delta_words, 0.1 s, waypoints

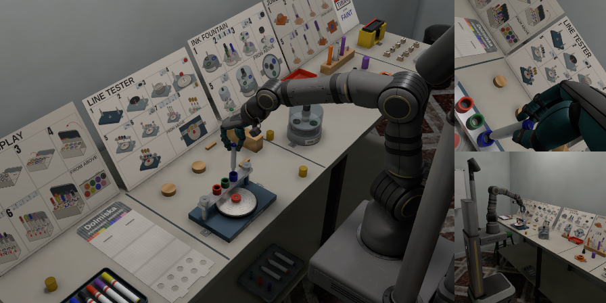R 10 884 1137, 3 100 2, -89 2 46, 9, tips 13 26 105, 21 47 106, 5 48 106. Base. Camera 1920, 0 62 78, 100 1 0

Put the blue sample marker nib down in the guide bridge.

R left 2 down 18 tipright 1 close 9t501505499i499497499m500498499 B500501500
